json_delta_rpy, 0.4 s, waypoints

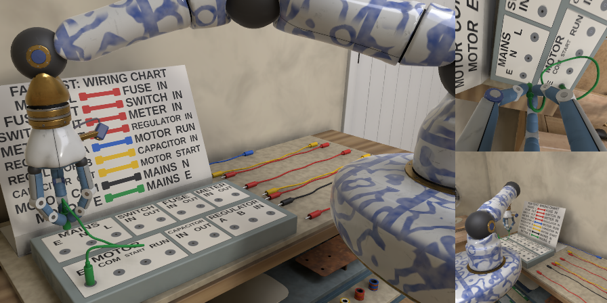R 459 463 128, -3 -1 -100, -97 24 3, 7, tips 0 -14 146, 9 5 145, -7 7 145. Base. Camera -195 664 461, 73 -60 -34, -63 -77 0

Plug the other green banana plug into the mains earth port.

{"arm": {"position": {"x": 9.6, "y": 5.3, "z": -29.9}, "rotation": {"roll": 0.1, "pitch": 7.0, "yaw": -1.7}, "grip": 0.00, "thumb": {"thumb_x": 0.0, "thumb_y": 15.2, "thumb_z": -8.1}, "index": {"index_x": -15.5, "index_y": -8.9, "index_z": -10.4}, "middle": {"middle_x": 15.9, "middle_y": -11.7, "middle_z": -11.3}}}
